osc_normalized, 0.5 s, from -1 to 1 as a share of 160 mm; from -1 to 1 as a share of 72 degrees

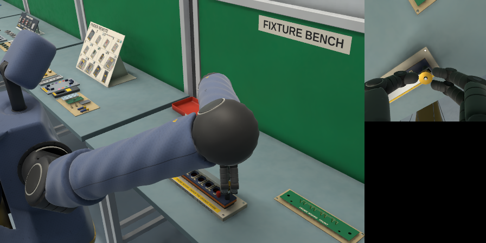R 575 -313 95, 0 0 -100, -50 -87 0, 26, tips 0 -26 158, 15 24 160, -15 23 159. Base. Camera -37 -1177 927, 41 77 -49, 87 -50 -5

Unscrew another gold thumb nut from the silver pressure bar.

[0.007, -0.006, -0.001, 0.000, -0.003, -0.708, 0.66, 0.000, 0.000, 0.000, 0.000, 0.000, 0.000, 0.000, 0.000, 0.000, 0.000, 0.000, 0.000]
